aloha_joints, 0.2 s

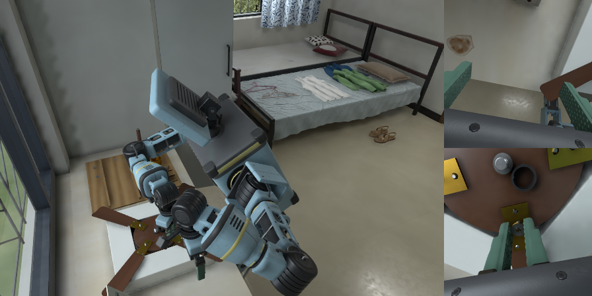R joints 110 -6 -87 100 82 -96 -30, 340 114 106, 0 -2 -100, -70 -71 1, 16. L joints 145 83 -83 124 -66 116 -133, 334 400 305, -1 0 -100, 0 -100 0, 110. Torso joints 394. Base. Camera 479 947 1089, -32 -75 -58, -92 39 0
[2.537, 1.448, -1.456, 2.161, -1.157, 2.017, -2.328, 1.00, 1.911, -0.109, -1.514, 1.737, 1.440, -1.681, -0.526, 0.15, 0.394, 0.000, 0.000, 0.000]

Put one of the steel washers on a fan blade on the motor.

[2.537, 1.447, -1.456, 2.161, -1.157, 2.017, -2.328, 1.00, 1.904, -0.108, -1.523, 1.736, 1.430, -1.675, -0.527, 0.06, 0.394, 0.000, 0.000, 0.000]
